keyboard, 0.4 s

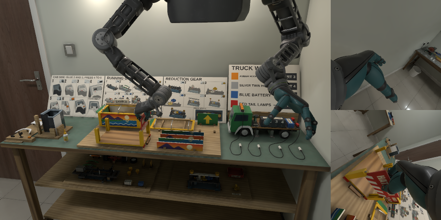R -127 495 1156, 2 84 55, -99 -7 14, 0, tips 15 40 124, 23 54 125, 6 54 125, -10 43 56. L 354 317 649, -45 67 -59, -85 -12 51, 96, tips 15 12 123, 21 -106 124, 4 -106 125, -13 -107 122. Base. Camera 642, -1 36 93, 100 3 0

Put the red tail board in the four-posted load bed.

R> f43
